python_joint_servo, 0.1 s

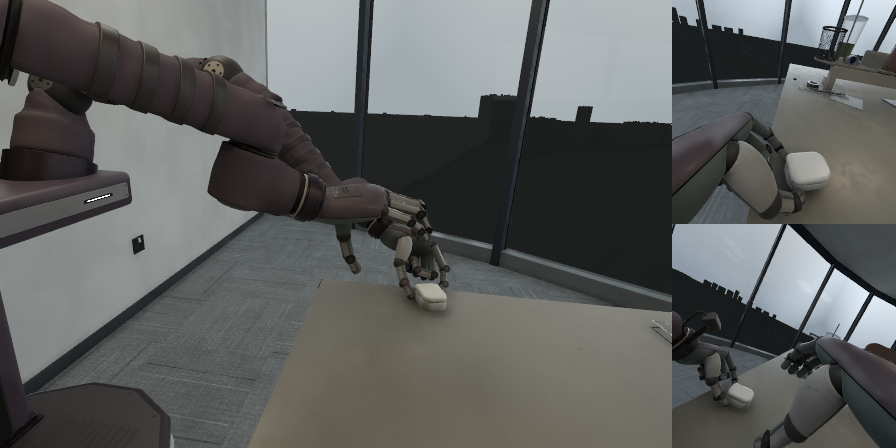R joints 28 69 54 88 20 -25 -77, 781 -9 135, 45 36 -82, 82 19 53, 95, tips 15 -13 140, 21 97 141, 4 97 141, -12 98 136, -27 100 121. L joints 3 77 0 61 -37 -11 64, 865 108 14, 27 -64 -72, -93 -38 0, 27, tips 15 -10 140, 15 -66 141, 6 -37 66, -9 -37 57, -23 -35 52. Torso joints 528. Camera 783 -581 343, -14 95 -29, 99 15 3
right.servo_j([0.487, 1.198, 0.937, 1.534, 0.357, -0.432, -1.345])
right.gripper.move(0.095)
right.move_thumb(0.015, -0.013, 0.140)
right.move_index(0.021, 0.097, 0.141)
right.move_middle(0.004, 0.097, 0.141)
right.move_ring(-0.012, 0.098, 0.136)
right.move_little(-0.027, 0.100, 0.121)
left.servo_j([0.059, 1.351, -0.002, 1.071, -0.644, -0.199, 1.122])
left.gripper.move(0.027)
left.move_thumb(0.015, -0.010, 0.140)
left.move_index(0.015, -0.066, 0.141)
left.move_middle(0.006, -0.037, 0.066)
left.move_ring(-0.009, -0.037, 0.057)
left.move_little(-0.023, -0.035, 0.052)
torso.move(0.528)

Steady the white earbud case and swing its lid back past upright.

right.servo_j([0.435, 1.262, 0.929, 1.474, 0.329, -0.471, -1.342])
right.gripper.move(0.094)
right.move_thumb(0.015, -0.012, 0.140)
right.move_ring(-0.013, 0.098, 0.136)
left.servo_j([0.157, 1.331, 0.140, 1.109, -0.843, -0.171, 1.127])
left.gripper.move(0.011)
left.move_thumb(0.015, -0.020, 0.139)
left.move_index(0.016, -0.057, 0.138)
